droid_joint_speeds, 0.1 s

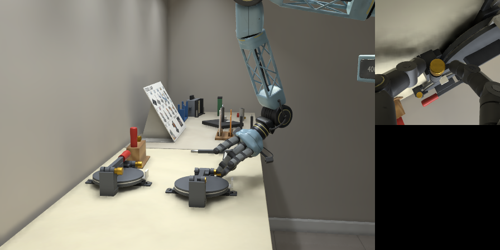R joints 28 73 -24 124 135 77 139, 524 -333 946, 77 4 -64, 39 76 51, 34, tips 0 -30 176, 30 124 157, 0 28 178, -30 124 157. Torso joints 793. Camera 1141 933 1345, -36 -92 -17, -93 36 0

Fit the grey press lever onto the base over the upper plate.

[-0.30, -0.26, -0.22, 0.30, 0.15, -0.27, -0.07, 0.80, 0.000, 0.019, -0.005, 0.000, 0.000, 0.000, 0.000, -0.029, -0.005, 0.000, 0.000, 0.000, -0.011]
